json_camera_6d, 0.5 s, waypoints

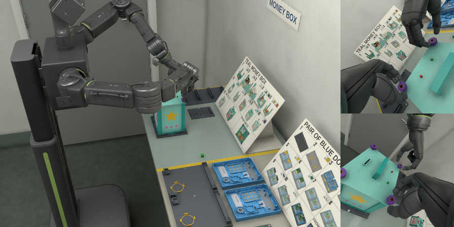R 63 -76 1651, 2 83 56, -2 -56 83, 28, tips 12 19 105, 20 60 105, 6 60 105, -8 34 56, -18 33 50. L 29 -153 1763, 1 81 58, -99 -5 9, 28, tips 13 -19 105, 20 -60 105, 5 -60 106, -8 -34 55, -17 -33 50. Base. Camera 1092, -2 -82 -58
{"right": {"position": [0.063, -0.076, 1.651], "rotation": [-1.000, 0.028, -0.010, -0.024, -0.563, 0.826], "gripper": 0.028, "thumb": [0.012, 0.019, 0.105], "index": [0.020, 0.060, 0.105], "middle": [0.006, 0.060, 0.105], "ring": [-0.008, 0.034, 0.056], "little": [-0.018, 0.033, 0.050]}, "left": {"position": [0.029, -0.153, 1.763], "rotation": [-0.102, 0.577, -0.810, -0.995, -0.054, 0.086], "gripper": 0.028, "thumb": [0.013, -0.019, 0.105], "index": [0.020, -0.060, 0.105], "middle": [0.005, -0.060, 0.106], "ring": [-0.008, -0.034, 0.055], "little": [-0.017, -0.033, 0.050]}, "base": [0.000, 0.000, 0.000]}

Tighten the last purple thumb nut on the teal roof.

{"right": {"position": [0.063, -0.067, 1.658], "rotation": [-0.895, 0.269, -0.355, -0.445, -0.514, 0.734], "gripper": 0.016, "thumb": [0.012, 0.027, 0.105], "index": [0.020, 0.056, 0.105], "middle": [0.006, 0.053, 0.106], "ring": [-0.008, 0.034, 0.056], "little": [-0.018, 0.033, 0.049]}, "left": {"position": [0.031, -0.144, 1.769], "rotation": [0.322, 0.542, -0.776, -0.947, 0.199, -0.254], "gripper": 0.015, "thumb": [0.013, -0.027, 0.105], "index": [0.020, -0.054, 0.105], "middle": [0.005, -0.052, 0.106], "ring": [-0.008, -0.034, 0.055], "little": [-0.017, -0.033, 0.049]}, "base": [0.000, 0.000, 0.000]}
